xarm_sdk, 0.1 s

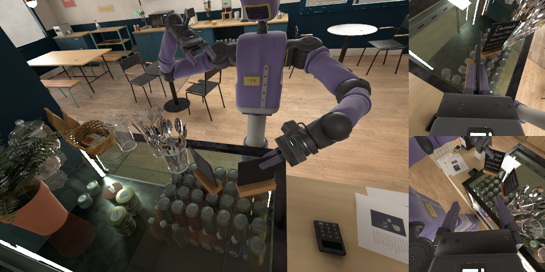R 221 -170 321, 50 69 -52, 82 -57 5, 68. L 492 51 154, 33 -80 -50, -89 -44 12, 4. Camera 828 47 542, -70 -30 -65, -29 95 -13
right.set_servo_cartesian([220.7, -170.3, 321.4, 174.9, -58.5, 59.8])
right.set_gripper_position(850)
left.set_servo_cartesian([491.7, 50.7, 154.2, 166.5, -59.1, -52.2])
left.set_gripper_position(48)

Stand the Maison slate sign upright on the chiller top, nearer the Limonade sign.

right.set_servo_cartesian([220.5, -170.4, 321.4, 174.7, -58.5, 60.0])
left.set_servo_cartesian([513.1, 45.3, 155.3, 166.5, -59.0, -42.7])
left.set_gripper_position(0)
